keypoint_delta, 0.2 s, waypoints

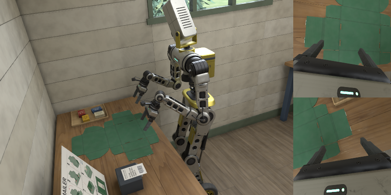R -167 776 1523, -55 83 -13, -20 2 98, 110. L -99 775 1170, -56 83 -7, -17 -3 98, 110. Base. Camera 892, -5 45 89, 99 10 0

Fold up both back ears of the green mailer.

R500500500 L500500500 B518500518
